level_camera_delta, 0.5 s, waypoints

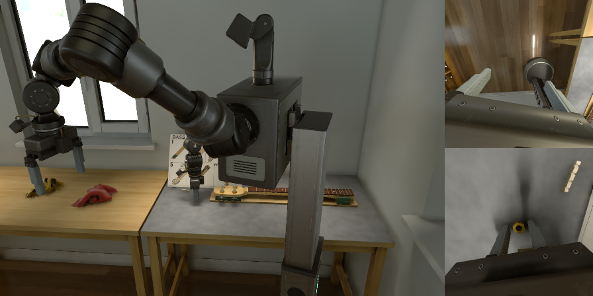R -156 867 1460, 0 100 -1, -3 1 100, 37. L -403 360 706, 0 100 0, 39 0 92, 110. Base. Camera 1692, -1 38 93, 100 2 0

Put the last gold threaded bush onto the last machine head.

R500500500500500500463 L501500500 B500500500
